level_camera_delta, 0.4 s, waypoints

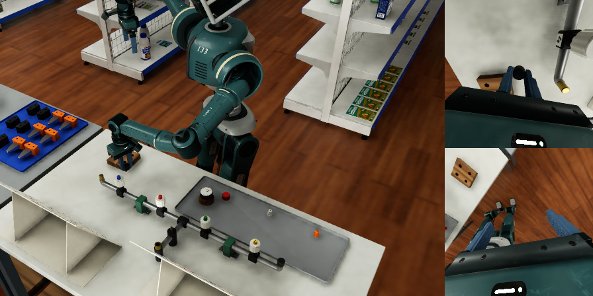R -381 901 1747, 0 100 0, -44 0 90, 110. L -366 1204 1315, 0 100 1, -74 1 -67, 24. Base. Camera 2127, 1 65 76, 100 -1 0

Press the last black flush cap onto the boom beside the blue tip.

R500500500 L445463449500500500489 B500500500
